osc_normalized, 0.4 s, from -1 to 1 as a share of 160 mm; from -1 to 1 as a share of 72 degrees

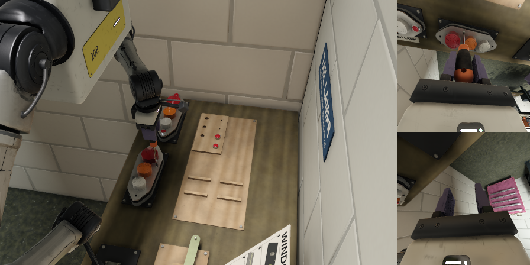R -4 -207 116, -38 23 -90, -51 -86 0, 44. L 105 136 195, 1 0 -100, 2 -100 0, 31. Camera 423 -656 1010, -15 70 -70, 98 20 -1

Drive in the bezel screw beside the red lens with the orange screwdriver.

[0.000, 0.000, 0.000, 0.000, 0.000, 0.000, 0.06, 0.003, 0.005, -0.001, 0.001, -0.002, -0.660, 0.99]
